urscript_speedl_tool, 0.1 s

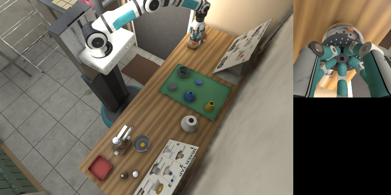R 311 950 988, 0 100 0, -41 0 91, 20, tips 0 -19 146, 18 -6 146, 11 15 145, -11 14 145, -18 -6 146. Base. Camera 1066, -8 90 44, 100 8 0

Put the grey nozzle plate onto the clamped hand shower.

speedl(in_tool([0.000, 0.009, 0.024, 0.00, 0.00, 0.00]), a=5)
rq_move(246)
set_thumb([0.000, 0.000, 0.000])
set_index([0.000, 0.000, 0.000])
set_middle([0.000, 0.000, 0.000])
set_ring([0.000, 0.000, 0.000])
set_little([0.000, 0.000, 0.000])
set_base([0.000, 0.000, 0.00])
